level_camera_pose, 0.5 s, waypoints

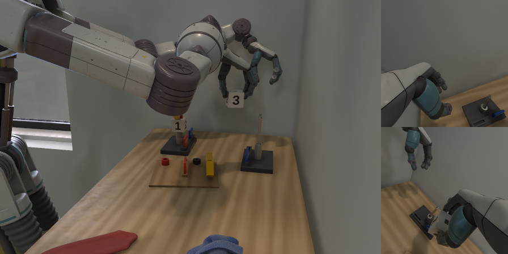R 166 259 1298, -2 100 0, 100 2 7, 51, tips 21 23 153, 33 94 154, 9 94 154. L 317 241 1513, -8 93 -36, -98 0 21, 41, tips 21 -28 153, 30 -88 154, 6 -89 154. Base. Camera 549, 0 29 96, 100 0 0
R541565574498600500600502507051t500500500i500500500m500500500 L579560628492593464402500521041t500500500i500500500m500500500 B500500500

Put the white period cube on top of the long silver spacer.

R567569582500600500598500480037t500512498i499494499m500494499
